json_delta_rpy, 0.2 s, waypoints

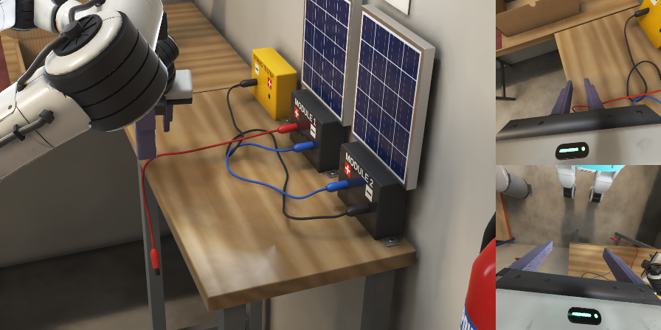R 373 3 285, 0 0 -100, 0 100 0, 128. L 458 416 64, 6 58 -82, 99 -11 -1, 30. Camera 260 -918 767, 24 83 -51, 96 -27 1

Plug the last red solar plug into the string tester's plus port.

{"right": {"position": {"x": 0.1, "y": -0.2, "z": 0.0}}, "left": {"position": {"x": -3.1, "y": -0.1, "z": -12.7}, "rotation": {"roll": 0.4, "pitch": -0.2, "yaw": 2.7}}}
